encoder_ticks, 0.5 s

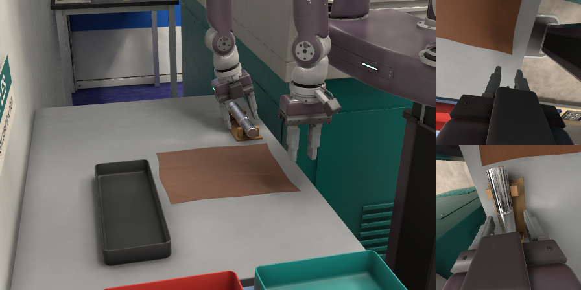R joints 42 39 54 88 -37 14 -87, 217 -373 33, -26 3 -96, 96 -11 -26, 65. L joints -48 33 36 115 1 -5 -51, 238 -7 99, 1 -1 -100, -99 14 -1, 32. Torso joints 817. Base. Camera 780 920 608, -33 -85 -42, -93 36 0
2520,2493,2661,3050,1621,2211,1054,65,1504,2429,2458,3359,2054,1988,1467,32,817,0,0,2048

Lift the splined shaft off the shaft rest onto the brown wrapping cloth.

2521,2493,2663,3049,1621,2209,1057,20,1504,2429,2458,3358,2054,1988,1467,32,817,0,0,2048
